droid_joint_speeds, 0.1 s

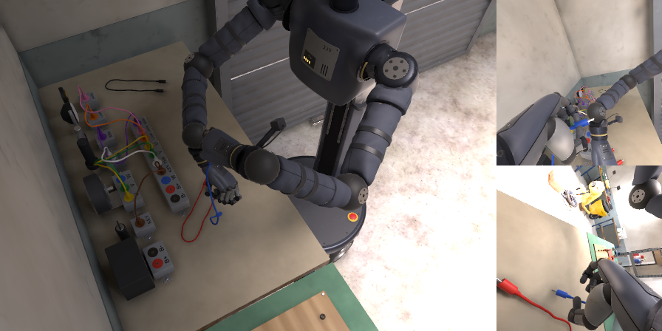R joints 55 18 -64 83 79 -59 -74, 551 62 74, 41 19 -89, -43 90 0, 15, tips 17 25 106, 17 68 107, 7 43 74, -10 40 66, -21 39 59. L joints 62 22 -24 85 95 -92 -15, 542 69 348, -23 -43 -87, -34 87 -34, 1, tips 18 -34 106, 18 -56 108, 7 -45 62, -10 -43 56, -22 -42 51. Torso joints 760. Base. Camera 917 617 1214, -37 -43 -82, -76 65 0

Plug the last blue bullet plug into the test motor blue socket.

[-0.10, -0.20, -0.01, -0.47, 0.03, 0.13, -0.37, 0.84, 0.000, 0.000, 0.000, 0.000, 0.000, 0.000, 0.000, 0.000, 0.000, 0.000, 0.000, 0.000, 0.000, 0.000, 0.000, 0.00, 0.00, 0.00, -0.02, 0.00, 0.00, -0.01, 1.00, 0.000, 0.000, 0.000, 0.000, 0.000, 0.000, 0.000, 0.000, 0.000, 0.000, 0.000, 0.000, 0.000, 0.000, 0.000, 0.000, 0.000, 0.000, 0.00]
